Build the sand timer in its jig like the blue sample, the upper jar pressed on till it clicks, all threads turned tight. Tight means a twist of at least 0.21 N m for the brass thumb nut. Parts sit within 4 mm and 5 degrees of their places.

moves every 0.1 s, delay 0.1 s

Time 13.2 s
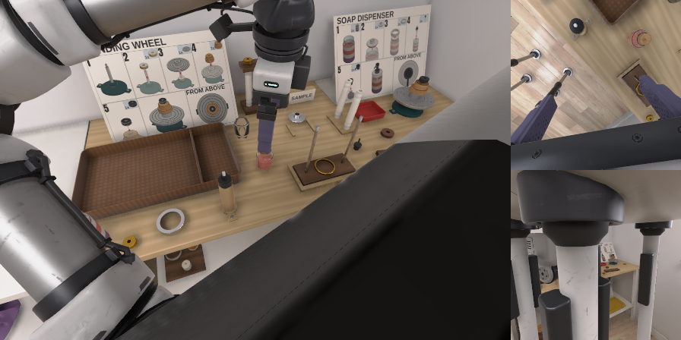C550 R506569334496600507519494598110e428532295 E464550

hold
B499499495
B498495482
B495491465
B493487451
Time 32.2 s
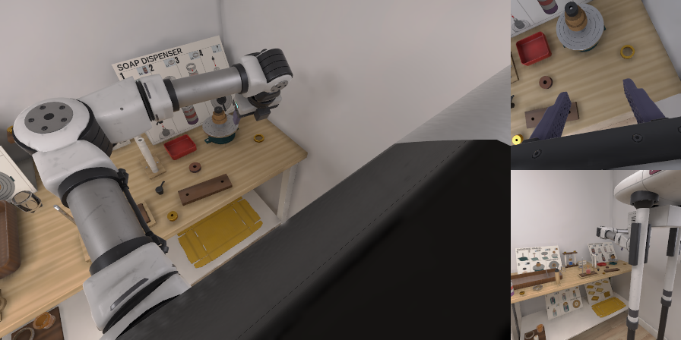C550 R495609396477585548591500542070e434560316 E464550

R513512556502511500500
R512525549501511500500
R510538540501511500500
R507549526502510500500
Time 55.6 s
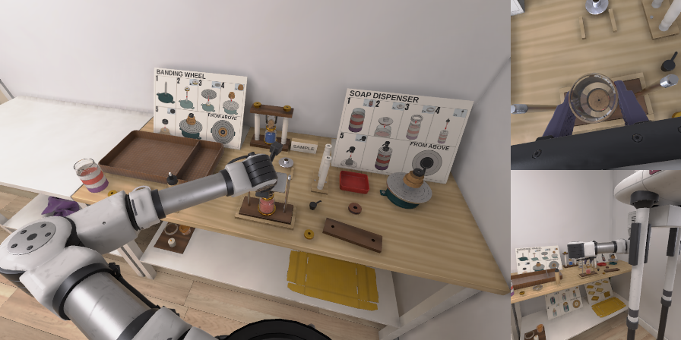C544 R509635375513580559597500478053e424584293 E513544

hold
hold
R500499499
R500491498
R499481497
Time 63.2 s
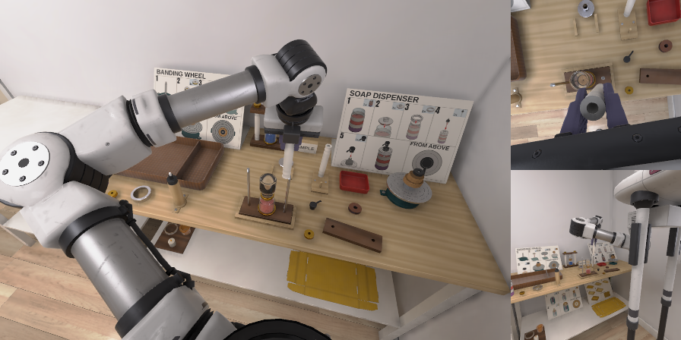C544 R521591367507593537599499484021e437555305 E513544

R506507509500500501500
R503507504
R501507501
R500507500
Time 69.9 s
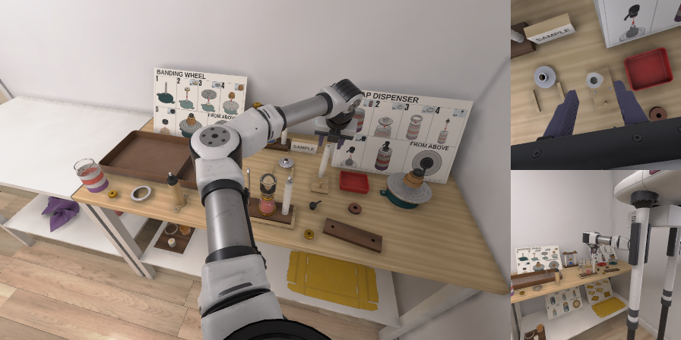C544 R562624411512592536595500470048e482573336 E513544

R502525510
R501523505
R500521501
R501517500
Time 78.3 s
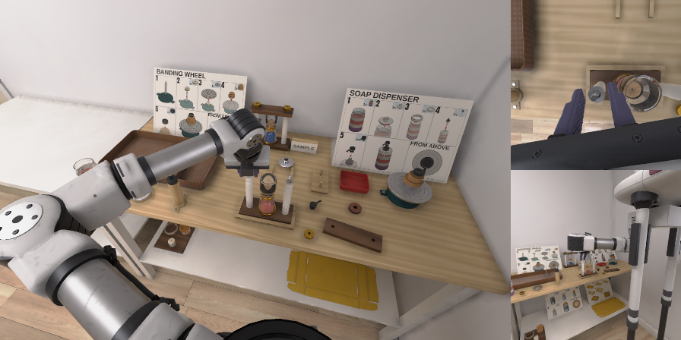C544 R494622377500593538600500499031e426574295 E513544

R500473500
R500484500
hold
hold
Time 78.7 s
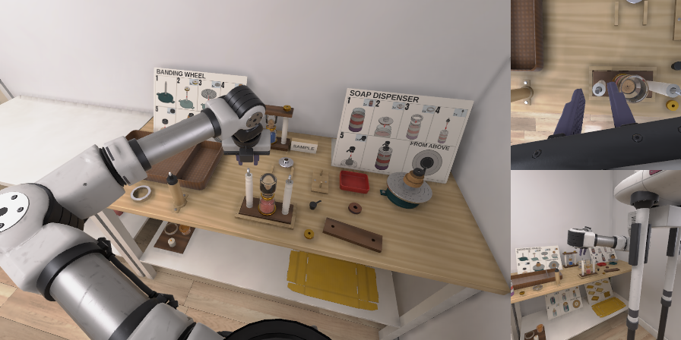C544 R494612377500593538600500499031e426568295 E513544

R500500500
hold
R506499498500498500540
R518498494498493500540e509497514
R532498490496487500540
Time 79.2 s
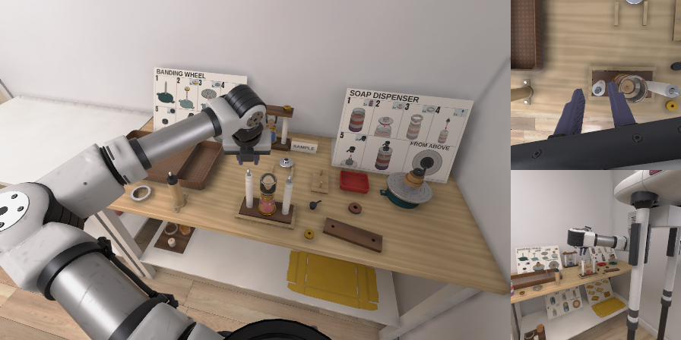C544 R495612376500593538600500500031e427568296 E513544

R544499486494483499540
R551500483493481499500
R554500482493479499500
R555500482494479498500
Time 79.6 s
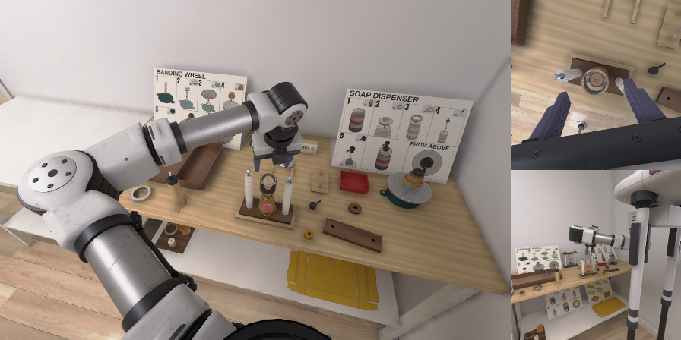C544 R513612370493595529597500523071e438563309 E513544

R555500482494479497500
R555500482494479497500
R556500481494479497500
R556505481494479496500
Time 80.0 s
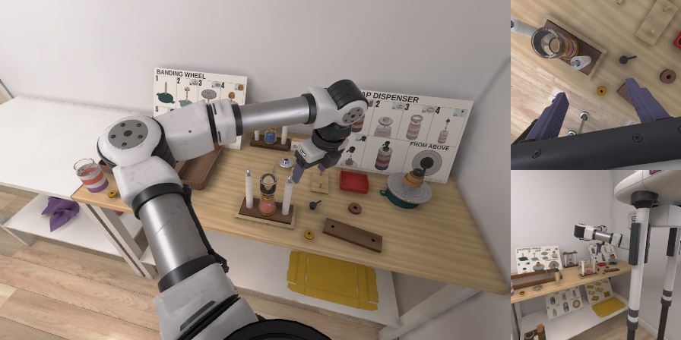C544 R537612362490598518585499553076e458560324 E513544

R555512482494478495500
R548523485495478494500
R539536487496478494500e525525513
R527545491497480494500
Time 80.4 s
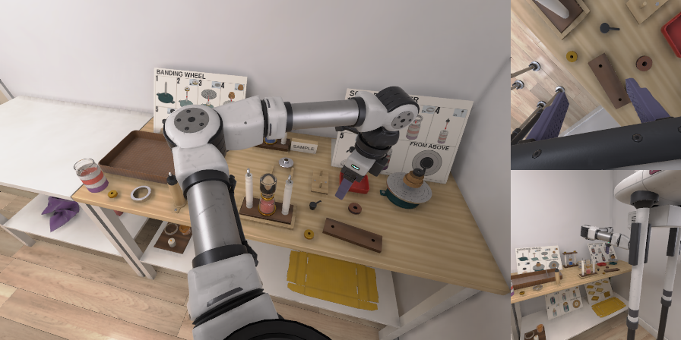C544 R561617355493600506563500578076e476562333 E513544

R515549495497485495500
R506543498498489496500
R501531499500493497500
R500518500500496499500
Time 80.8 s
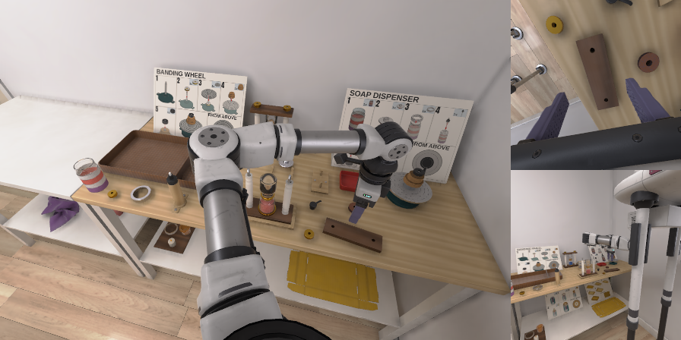C544 R569637352499600500542500591076e481574336 E513544

R500507500
hold
hold
R503509499
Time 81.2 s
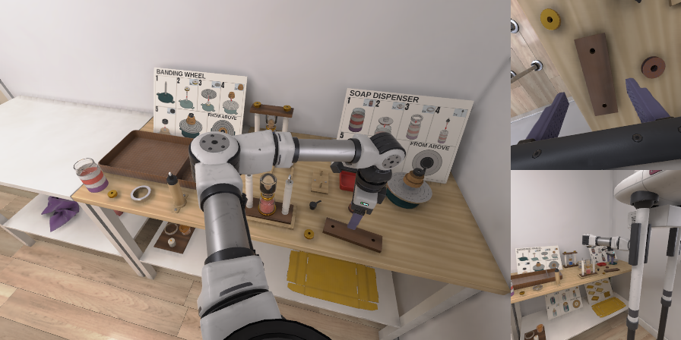C544 R569641352500600500539500592076e480576336 E513544

R507520498500501500500
R510530497
R511535496500501500500
R509533496
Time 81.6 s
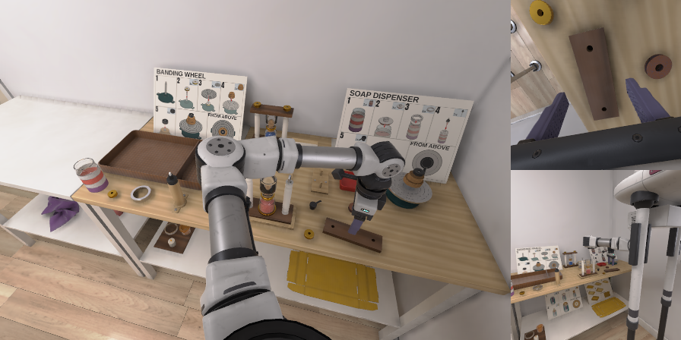C544 R571649351500600500539500592076e483580337 E513544

R506529497500501499500
R502524499
R501518500
R500510500
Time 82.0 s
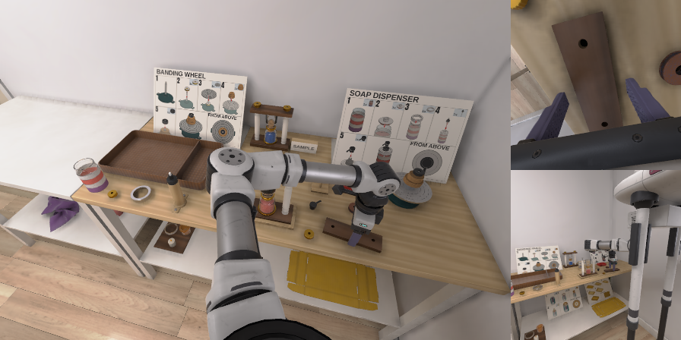C544 R574662350501600500540500591076e486587337 E513544

hold
hold
hold
R500500500500500500460
R500500500500500500460
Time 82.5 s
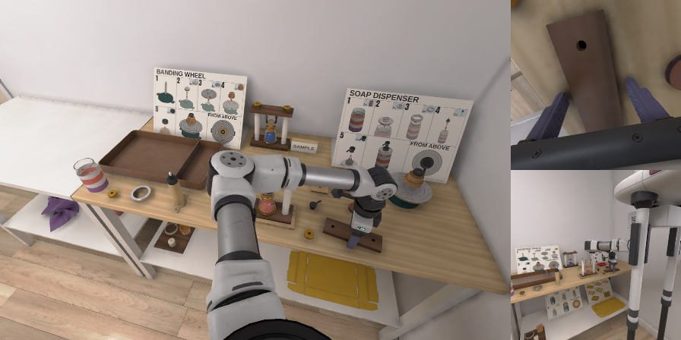C544 R574665350501600500540500591076e486588337 E513544

R500500500500500500460
R500500500500500500460
R500500500500500500460
R500500500500500500490
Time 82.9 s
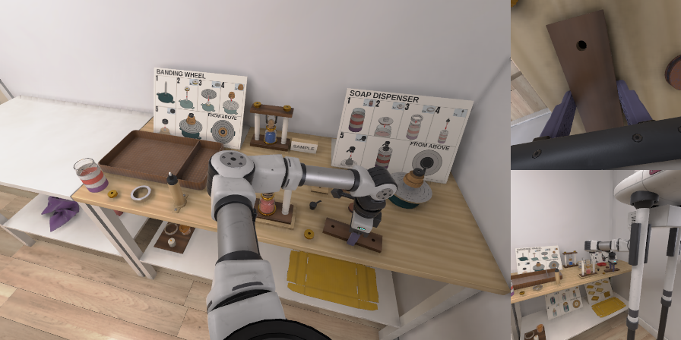C544 R574665350501600500540500591053e486588337 E513544

R500493500500500500490
R500482500500500500490
R500467500500499500500
R500454501
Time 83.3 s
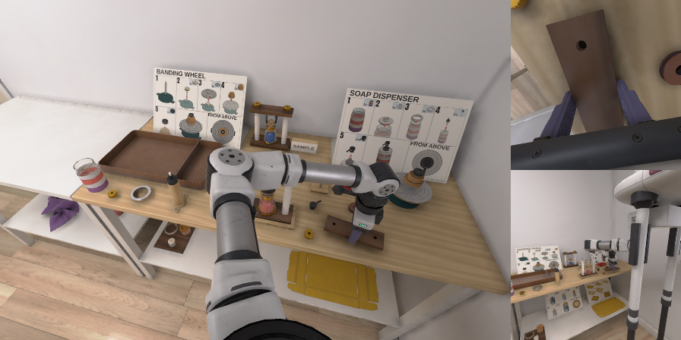C544 R574660350501600500540500592053e486587337 E513544

R500445501500498501500
R500440501500498501500e498473499
R498439502500498500500
R493441504500497500500
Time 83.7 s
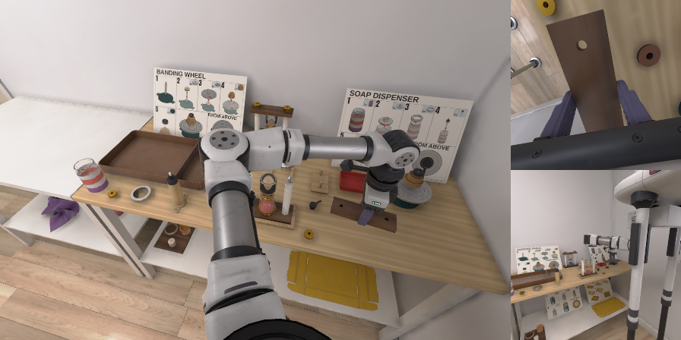C544 R574635350500600500538499593053e485575337 E513544

R483447510499497500500
R470455517499497500500
R458469523500496501500
R451483526500496501500
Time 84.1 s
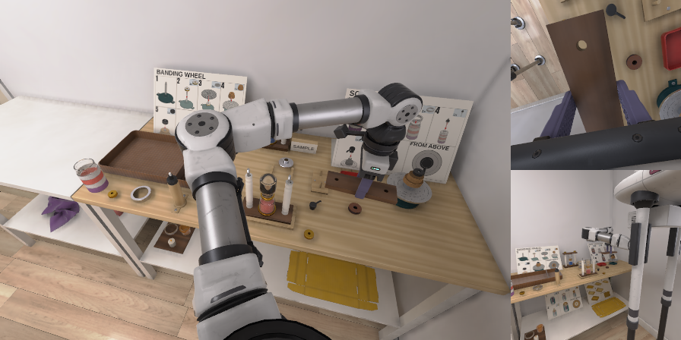C544 R564613356501600500533500594053e478564334 E513544

R448493528500497500500e464503486
R446499529500497500500e464507485
R446500529500497500500e468506485
R446500528500496500500
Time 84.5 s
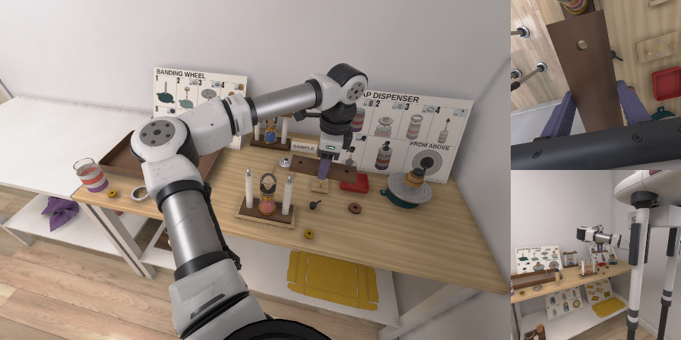C544 R541611368500600500529500596053e463564328 E513544

R447501528500496501500
R449502527500497501500
R456504523501498500500
R468506517501498500500
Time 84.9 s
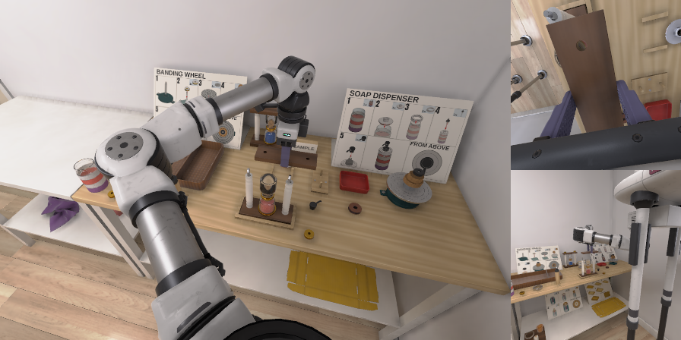C544 R518611380500600500524500597053e452565322 E513544

R481506510
R492503504500499501500
hold
hold
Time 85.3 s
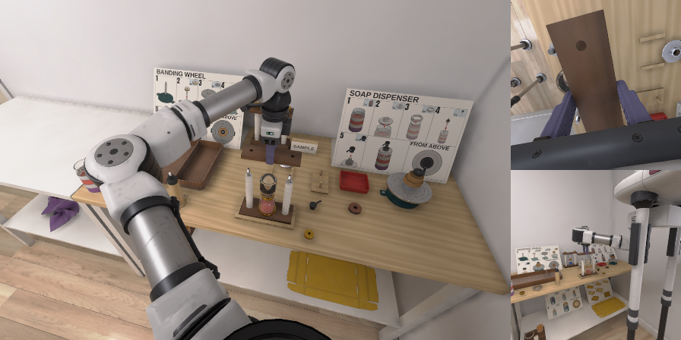C544 R511613384500600500522500598053e449566319 E513544

hold
R499501491
R497502481500501499500
R495502477500502499500
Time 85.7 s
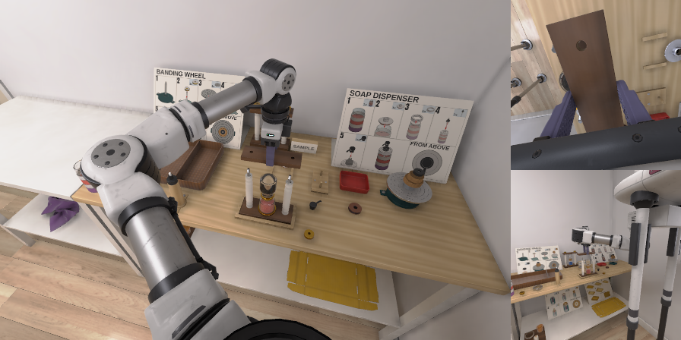C544 R511613381499600500522500598053e448566319 E513544

R495503477
R497505484
R499507491
R500507496
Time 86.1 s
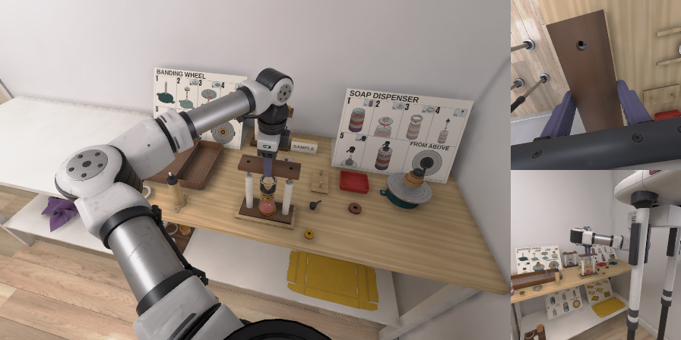C544 R509615373500600500524500597053e442567314 E513544

R499507499
R499507500
R500507500
hold
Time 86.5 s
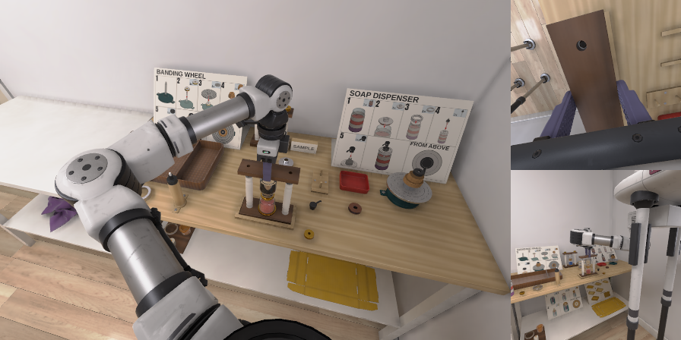C544 R509619372500600500524500597053e441569313 E513544

hold
hold
R500505500500501500500e500507501
R500510500
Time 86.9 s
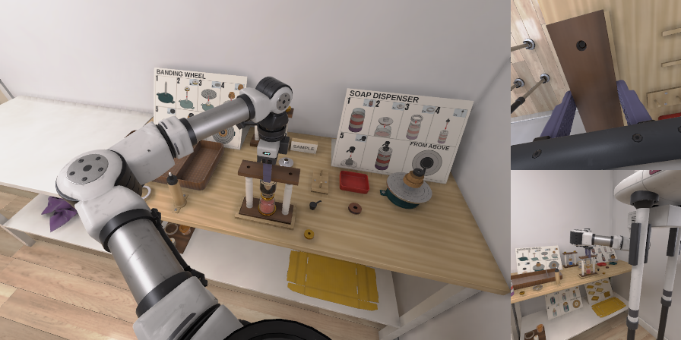C544 R509619372500600500524500597053e441569313 E513544

R500511500
R499512500
hold
R500504500
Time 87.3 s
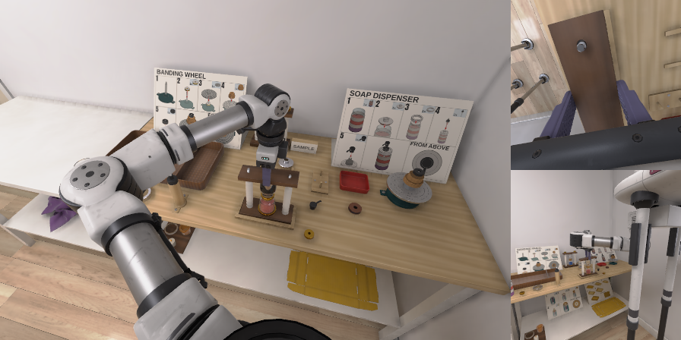C544 R509624373500600500524500597053e440572313 E513544

hold
hold
R501502500500500499517
hold
hold
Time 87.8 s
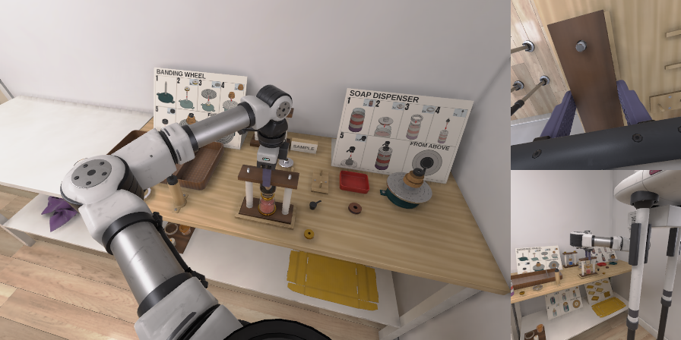C544 R509624373499600501524500597053e441572314 E513544

hold
hold
R499499500
hold
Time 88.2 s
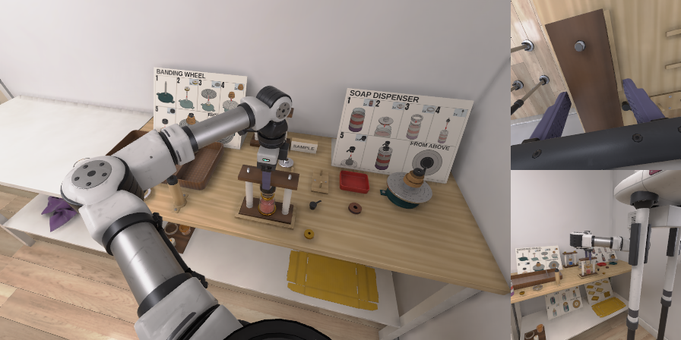C544 R509624372500600500524500597070e441572313 E513544

hold
R500499500
R500493500
R500485500
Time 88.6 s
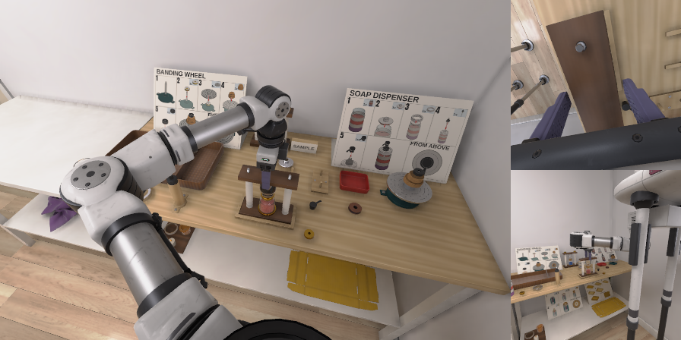C544 R509624372500600500524500597070e440572313 E513544

R500479500
R500476501
R500478501
R500484500
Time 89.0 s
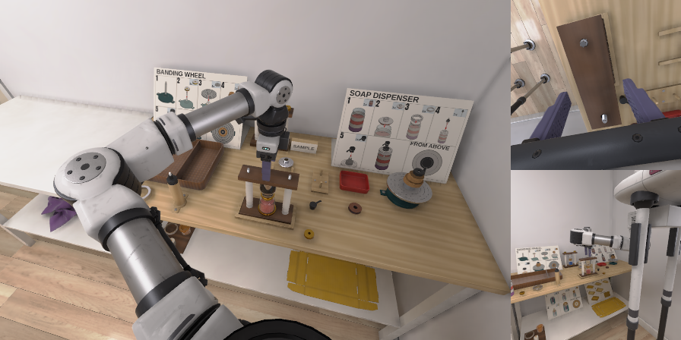C544 R509614373500600501524499597070e441568313 E513544

R500491500
hold
hold
hold
R509500492500505500484
